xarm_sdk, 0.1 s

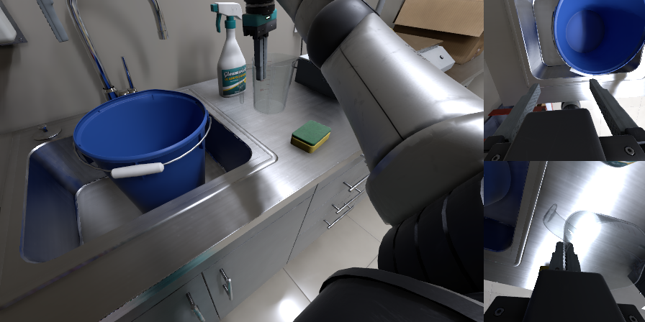R 500 -414 1041, -3 -7 -100, 29 -96 6, 3. L 448 9 1192, 0 1 -100, 0 -100 -1, 80. Camera 78 -50 1245, 59 -42 -68, -58 -81 0
right.set_servo_cartesian([500.4, -414.5, 1040.9, 176.5, 3.0, 16.6])
right.set_gripper_position(33)
left.set_servo_cartesian([448.4, 9.1, 1192.1, -179.7, 0.1, 0.1])
left.set_gripper_position(850)

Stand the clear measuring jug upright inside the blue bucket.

right.set_servo_cartesian([494.7, -408.2, 1087.2, 176.0, 2.6, 18.0])
right.set_gripper_position(0)
left.set_servo_cartesian([432.5, 54.6, 1193.0, -180.0, -0.1, 0.0])
